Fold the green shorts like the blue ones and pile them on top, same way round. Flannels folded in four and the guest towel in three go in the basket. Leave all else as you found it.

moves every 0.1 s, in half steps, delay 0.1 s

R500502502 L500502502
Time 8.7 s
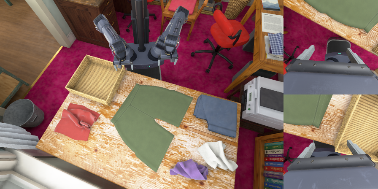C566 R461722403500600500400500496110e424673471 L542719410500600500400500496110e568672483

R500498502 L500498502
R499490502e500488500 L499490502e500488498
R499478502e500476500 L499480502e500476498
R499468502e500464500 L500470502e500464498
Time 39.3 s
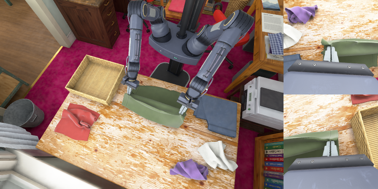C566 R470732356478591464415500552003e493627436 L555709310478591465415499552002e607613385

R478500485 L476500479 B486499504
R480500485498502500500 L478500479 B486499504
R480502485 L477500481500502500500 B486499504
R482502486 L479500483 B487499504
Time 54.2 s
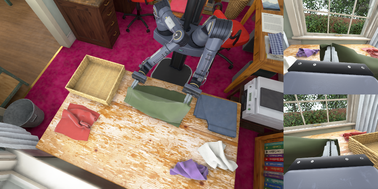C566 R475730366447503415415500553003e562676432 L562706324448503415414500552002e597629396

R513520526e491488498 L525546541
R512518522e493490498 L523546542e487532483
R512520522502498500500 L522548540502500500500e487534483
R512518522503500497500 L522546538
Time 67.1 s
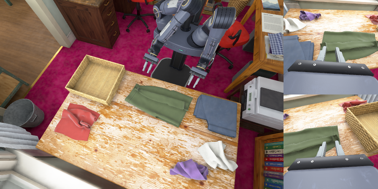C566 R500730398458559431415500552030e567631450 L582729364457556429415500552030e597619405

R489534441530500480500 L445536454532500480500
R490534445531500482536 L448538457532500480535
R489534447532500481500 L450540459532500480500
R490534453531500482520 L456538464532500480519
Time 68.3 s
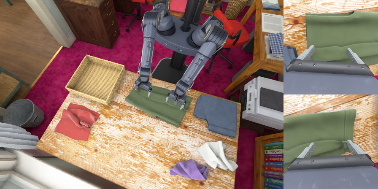C566 R493753365492599488415499552110e511654435 L552753338492599487415500553110e592644389

R495536479515500488500 L480536486518500489500
R497534488514500490500 L490534492515500492500
R500530498 L496530499507500496500
R502530501502500500500 L499530502501500498500
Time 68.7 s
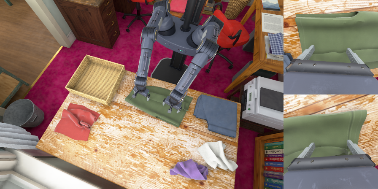C566 R492760361499600499415500552110e510670432 L549760335499600499415500553110e588655386

R500526502500500500500 L500528502
R501526504 L502524501
R500514502 L500514502
R500504502
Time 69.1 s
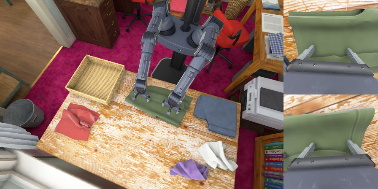C566 R493766361500600500415500552110e510677431 L548766335500600500415500553110e587660385

L500502502
hold
hold
hold
R505502511 L507500513
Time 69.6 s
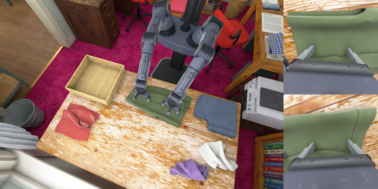C566 R493766361500600500415500552110e510677431 L548766335500600500415500553110e587661385

R512502522 L514500523
R518500529 L518498529
R518500529 L518500529
R517500527 L518500529
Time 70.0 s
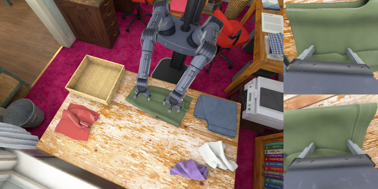C566 R495766365500600500415500552110e510671432 L551766339500600500415500552110e588657386

R515500527 L516500529
R515500527 L515498527
R515500527 L518500529
R515500525 L518500529500498500500
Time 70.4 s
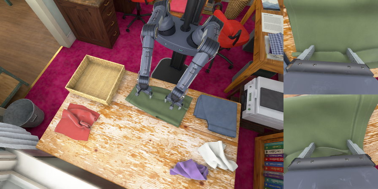C566 R498766370500600500415500552110e510663433 L554766345500600500415500553110e589651387

R515500525 L517500527
R508500516 L510500516
R504502507
hold
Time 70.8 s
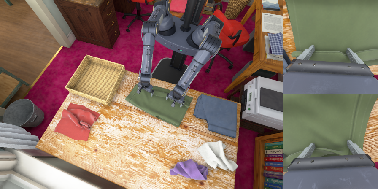C566 R500766374500600500415500552110e511658434 L557766349500600500414500552110e590648388

hold
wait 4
R503500503
hold
hold
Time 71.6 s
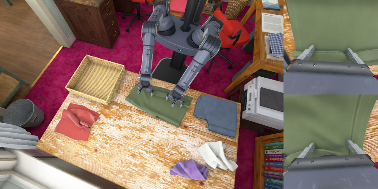C566 R501766374500600500415500552110e511658434 L557766349500600500414500552110e590648388

hold
R517500512 L512500515
R535498524 L526498529
R543496530498500499500 L532498535
R541496531 L530498538
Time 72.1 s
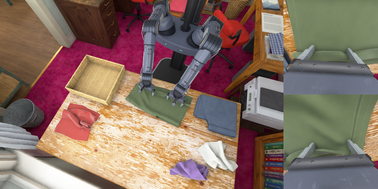C566 R504766376500600500415500552110e513655434 L559766352500600500415500552110e591645388

R541498531 L530500538502502500500
R539500533 L531500540
R540500537 L532500544
R540500537 L532500546
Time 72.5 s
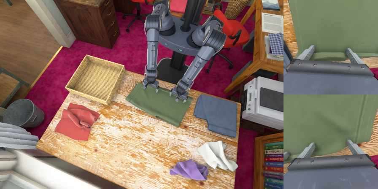C566 R513765383500600499415501552110e516648435 L566765359500600500415500553110e594641390

R533500533 L529500540
R528500530 L523500533
R523496525 L518494529
R518490520 L514490523
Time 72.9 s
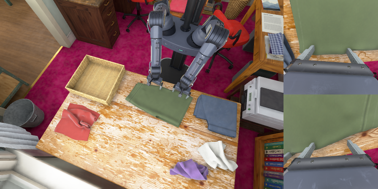C566 R520765390500600499415501552110e521643437 L572765368500600500415500553110e595636392

R515482519 L511480520
R513474517 L508474516
R512466515 L508466515
R510462514 L508460515
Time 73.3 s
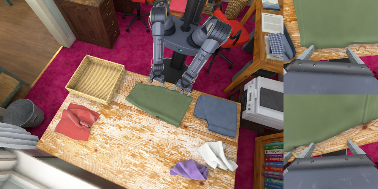C566 R524761393500600499415501552110e523638439 L574761372500600500415500553110e597631394

R507456511 L505454511
R504456507 L502454508e530466519
R503472503 L501472504e523478511
L502490501e510492506
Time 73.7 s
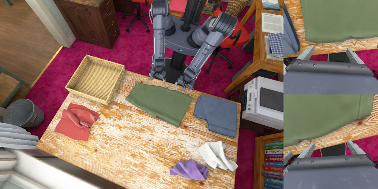C566 R525752395500600499415501552110e524631443 L575752374500600500415500553110e601624399

hold
R499502502
hold
hold
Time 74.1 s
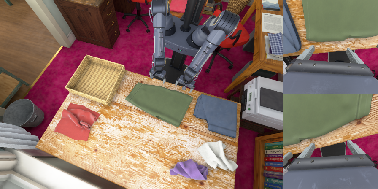C566 R525750395500600499415501552110e524630444 L576750374500600501415500553110e602623399

B502503498
B507510491
B515521482
B524531473
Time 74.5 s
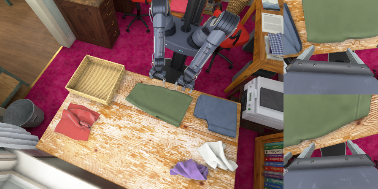C566 R525750394500600499416501554110e524630442 L574750371500600500416500554110e602623397

B531539465
B535545459
L500502502 B538549455
B540551454
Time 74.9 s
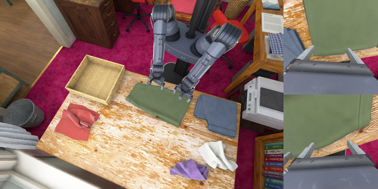C566 R521751380500600499422501562110e525631430 L568750352500600501422500563110e599623378

B538548458
B534544461
B529538466
B522529473
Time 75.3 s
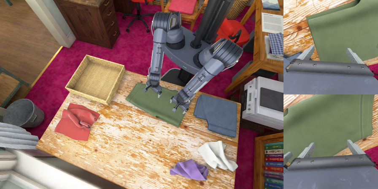C566 R516751365500600499430500572110e526630414 L559751332500600501431500572110e592623353

B515519483
B507508492
hold
hold
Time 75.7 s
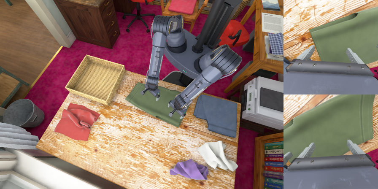C566 R513751360500600499433500574110e525630407 L555750325500600501434500575110e587623342

hold
hold
hold
hold
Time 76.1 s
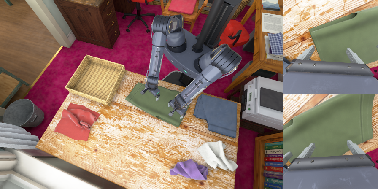C566 R513751361500600499433501574110e525630407 L555750325500600501434500575110e587623342

hold
R515500509498516500493 L484500502500516500494
R531500515498532500486 L468500504502532500488
R538500519498538499500 L460502504502538500500
R536502520496538499479 L460502504502538501488
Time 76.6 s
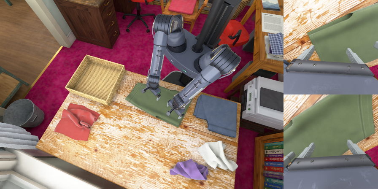C566 R516750362500600499442501581110e528629407 L551750325501600501442499582104e587624342

R536500520496538501500 L460500504502538501500
R536500520498538500492 L462500503502538501494
R538500519498538499500 L462500503502536500500
R536502520498538499493 L460500504502538500493
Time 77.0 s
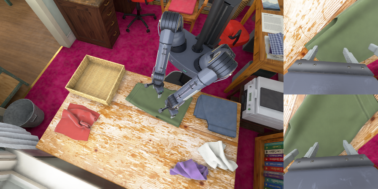C566 R524750366499600496471503596082e538625407 L542750326500600503471497596086e584629339

R536500520498536499500 L460500504502538501500
R536500520496538501493 L462500503502538501494
R537500517496538501500 L462502503502536501500
R536502520498536499493 L462500503502536501494
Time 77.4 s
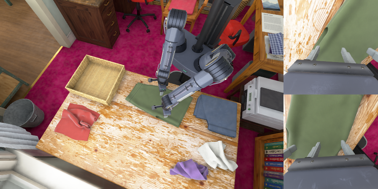C566 R531750370498600494495506600068e544623407 L534750326501600505496495600073e583633337

R536502520498536499500 L460500504502538500500
R536500520496538499493 L460500504502538500494
R536500520498538500500 L462500505502538501500
R536500520498538500493 L462500505502536501494
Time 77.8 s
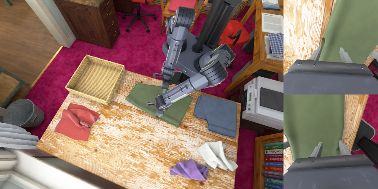C566 R539750374497600493523508597054e553621408 L525750326503600506523493597061e579638336

R536502520498536499500 L462500503502536501500
R532502519496534499500 L464502503500534502500
R521500511498522500500 L476502502500522500500
L492500502500508500500
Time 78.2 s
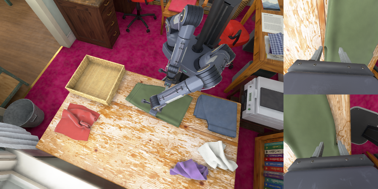C566 R546750377496600492548509587047e562620409 L517750327504600507548492587055e575643335

hold
R500502502
R500506502500500500503 L500504502
R503524503 L502522501
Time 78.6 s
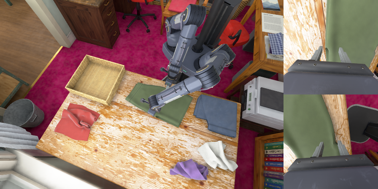C566 R547750378495600492551509585047e564620409 L516750327504600507551492585055e575644335

R505542503500500498504 L502542500
R505550503 L501550498
R505548503 L501548498
R505540503 L502540500
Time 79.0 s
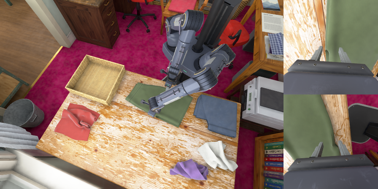C566 R548757378496600492552509585051e562625405 L516757326504600507551492585055e573649334

R505532503500498500503 L502532500
R503526503 L500524502
R500520502 L500518502
R500516502 L500514502
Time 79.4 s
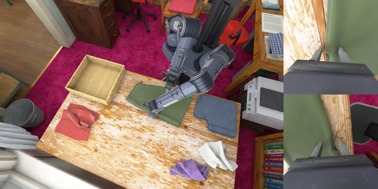C566 R548764378496600492551509586054e561631400 L517764326504600507551492585055e571653334

R500512502 L500512502
R500510502 L500510502
R500510502 L500510502
hold
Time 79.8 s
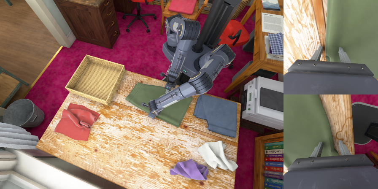C566 R548766378496600492551509586054e560633399 L517766326504600507551492586055e571655333

R500504502 L500504502
hold
hold
hold
R500504502 L500504502
hold
hold
R500506502 L500506502
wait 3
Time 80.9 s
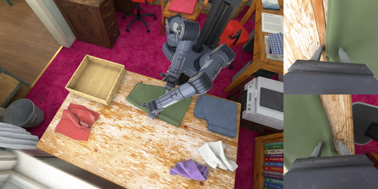C566 R549767378496600493551509586054e560633398 L517767326504600507551492586055e570656333

hold
R500504502
L500504502
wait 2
R500506502500500500500
R500506502501500498500 L500506502498500500500
R500506502503500497495 L500506502496500501496
hold
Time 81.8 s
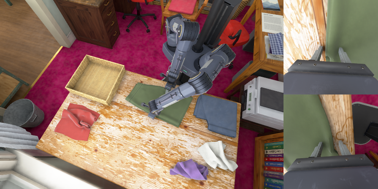C566 R548767378497600494551507586054e559634398 L517767326504600506551493586055e570656334

L500506502
R501506504
hold
hold
R501506504500500500495 L502506501500500500494
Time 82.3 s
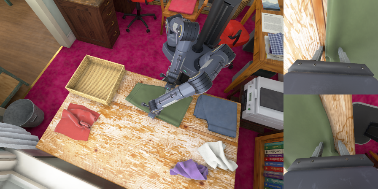C566 R548767378497600494551507586049e559634398 L517767326504600506551493586052e570655334

R499506502 L503506505
R499506502500500500495 L503506505500500500495
R498506499 L504506507
R498506500500500500495 L503506505502500500493
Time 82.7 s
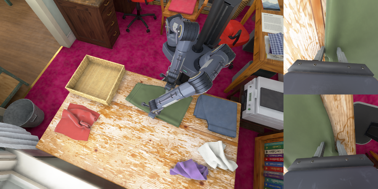C566 R548767377496600493551508586040e559634398 L517767327504600506551492586041e570655334

R498506499 L504506507
R498506500498500500493 L503506503500500500494
R498506499 L503506505502500500500
R498506500499500502495 L503506505502500500494
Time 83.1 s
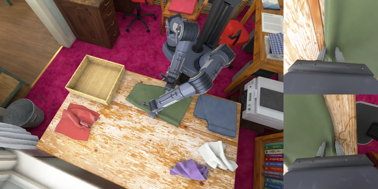C566 R547767376496600491551510585029e559634398 L518767328505600508551491586030e570655333

R498506499 L504506507501500498500
R498508500498500500493 L503506505501500498494
R498506499496500501500 L504506507503500497500
R498506500497500503493 L503506505504500499494
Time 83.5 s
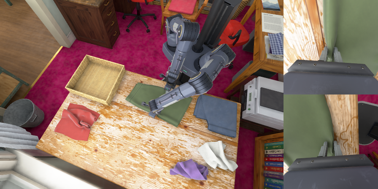C566 R547767375494599489551512585020e559634398 L518767329506599510551488585020e570656333

R498506499497500503500 L504506507505500497500
R500506498495500503493 L503506505505500497492
R497506497493500504493 L504506507507500496492
R498508499491500504495 L505508505509500494495
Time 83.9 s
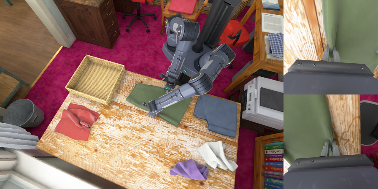C566 R546767374492599486550516585010e559634398 L519767330508599514551483585009e571657333

R498508499489502507495 L506506507512500491500
R500510500491502506500 L503508505511500493500
R500508500
L501506504
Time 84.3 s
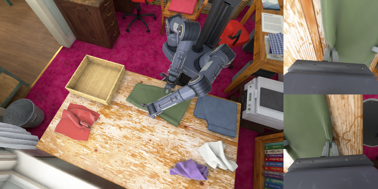C566 R546767374488597479550524583007e560634398 L520767330513597522550475583006e571661331

R500506502
hold
hold
hold
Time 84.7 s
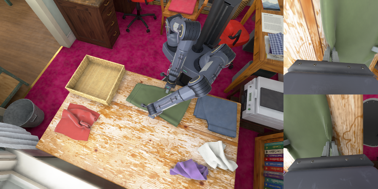C566 R546766373487597478550525583006e561633398 L520767331513597522550474583006e571661331

R500492502 L500488502
R500474502 L500470502
R501466504500498500500 L500460502500500500500
R501460504 L500456502
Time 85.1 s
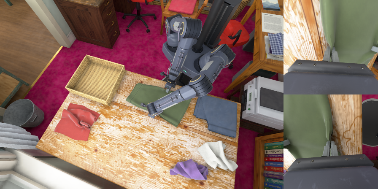C566 R546762373487597478550525583004e562631400 L520763331513597522549474583005e571659331

R501460506 L500456502
R501462504 L500460500
R500478502 L500476502
hold
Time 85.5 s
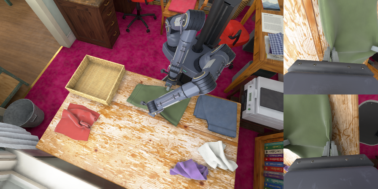C566 R546754373488597478549525583004e564624406 L520754331513597523549474583005e573653332

R500502502
L498500500
hold
hold
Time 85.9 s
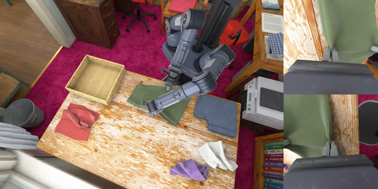C566 R546754373488597478550525583004e565623407 L520754331514596523549474583005e574652332

R501502504
hold
R501502504500500500531
hold
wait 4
